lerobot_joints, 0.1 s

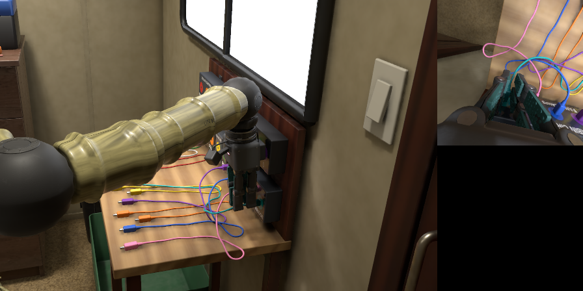R joints 126 87 54 107 -92 -85 42, 613 -621 846, 9 -4 -100, 38 93 0, 12. Torso joints 523. Camera -17 -1250 1366, 60 69 -41, 76 -64 4
{"j1.pos": 125.6, "j2.pos": 86.7, "j3.pos": 53.5, "j4.pos": 107.1, "j5.pos": -92.2, "j6.pos": -84.7, "j7.pos": 41.9, "grip.pos": 11, "t1.pos": 523.0}

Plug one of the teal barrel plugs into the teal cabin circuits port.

{"j1.pos": 125.3, "j2.pos": 86.2, "j3.pos": 53.3, "j4.pos": 106.2, "j5.pos": -92.7, "j6.pos": -83.5, "j7.pos": 41.8, "grip.pos": 0, "t1.pos": 522.9}
